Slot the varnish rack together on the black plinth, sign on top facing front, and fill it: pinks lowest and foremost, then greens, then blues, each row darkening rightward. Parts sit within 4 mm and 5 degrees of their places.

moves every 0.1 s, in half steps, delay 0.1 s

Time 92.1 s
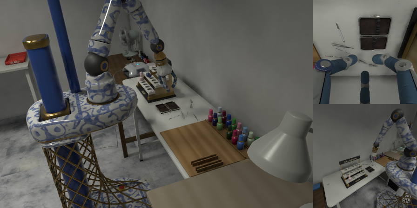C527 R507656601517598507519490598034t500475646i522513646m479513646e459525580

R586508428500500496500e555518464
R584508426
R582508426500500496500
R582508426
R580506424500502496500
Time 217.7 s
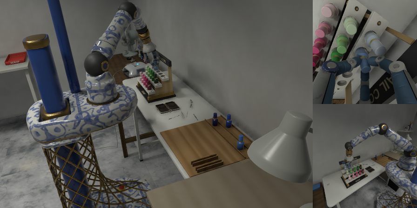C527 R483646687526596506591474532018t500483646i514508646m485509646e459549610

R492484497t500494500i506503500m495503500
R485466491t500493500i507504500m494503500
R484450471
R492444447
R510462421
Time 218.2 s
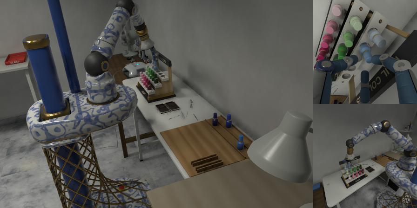C527 R480636681526596506591474532032t500476646i521512646m479512646e457540603

R528484402e512444429
R538496393
R541500391
R538502393498500500500
R542502395
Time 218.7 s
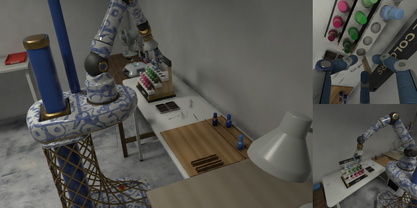C527 R490635653526596507591473532033t500476646i521512646m479512646e458526584

R546504395500500498500
R548506397
R552508400
R556510402
R560514404500502498500
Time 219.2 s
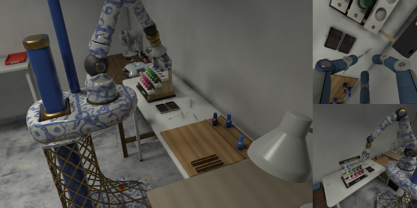C527 R503636626527596508591472532033t500476646i521512646m479512646e457520570

R561516406
R565518409e527502460
R569518409498500498500e533506458
R567520411500500498500
R565520411500500498500
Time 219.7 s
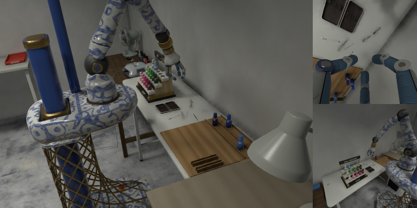C527 R521641602528596508590471531033t500476646i521512646m479512646e464521559

R565520409500500498500
R565522409500500498500
R563520407500500496500
R561520406
R558520404
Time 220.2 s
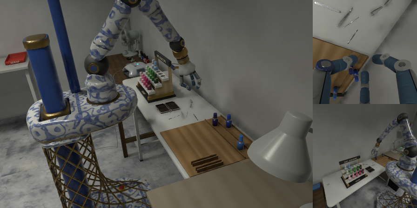C527 R538647577530595509590469532033t500476646i521512646m479512646e473526545

R558522404502502498500
R556522404502502496500
R554520402500500496500
R554520402e518542423
R552522402500500496500e516546421
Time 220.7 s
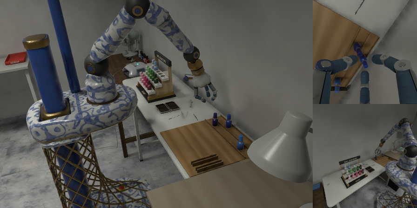C527 R553653551531595510589468531033t500476646i521512646m479512646e480536525

R550522400
R548520399
R546522399502502496500
R546522399
R544522399500500496500
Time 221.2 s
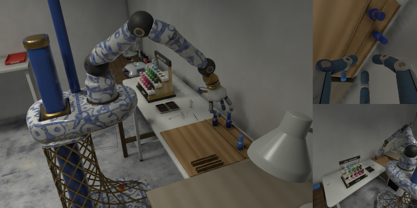C527 R567659525533594511589465530033t500476646i521512646m479512646e482550506

R542520401500500496500
R537518409
R532518424
R522524450500500498500
R512526473
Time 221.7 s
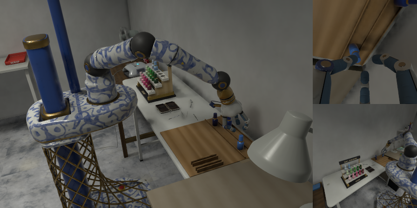C527 R576665503534593512588464530033t500476646i521512646m478512646e483566495

R505516488
hold
hold
R500500502
hold
